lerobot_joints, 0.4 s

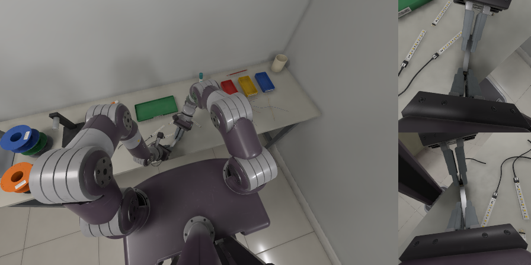R joints -8 64 42 47 -138 -65 -155, 388 -7 34, -48 55 -68, 75 66 0, 11. L joints -13 22 80 87 151 42 -8, 337 50 39, 37 -42 -83, -75 -66 0, 11. Torso joints 755. Camera 2 -18 850, 42 -13 -90, -29 -96 0
{"right_j1.pos": -7.7, "right_j2.pos": 63.7, "right_j3.pos": 42.2, "right_j4.pos": 47.2, "right_j5.pos": -137.5, "right_j6.pos": -65.1, "right_j7.pos": -155.4, "right_grip.pos": 12, "left_j1.pos": -13.0, "left_j2.pos": 22.5, "left_j3.pos": 79.6, "left_j4.pos": 87.4, "left_j5.pos": 150.9, "left_j6.pos": 42.2, "left_j7.pos": -8.4, "left_grip.pos": 11, "t1.pos": 754.8}

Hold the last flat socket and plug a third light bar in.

{"right_j1.pos": -8.3, "right_j2.pos": 63.6, "right_j3.pos": 42.8, "right_j4.pos": 47.5, "right_j5.pos": -136.2, "right_j6.pos": -65.0, "right_j7.pos": -155.8, "right_grip.pos": 0, "left_j1.pos": -13.1, "left_j2.pos": 23.0, "left_j3.pos": 79.6, "left_j4.pos": 86.7, "left_j5.pos": 150.6, "left_j6.pos": 42.9, "left_j7.pos": -8.2, "left_grip.pos": 0, "t1.pos": 754.8}
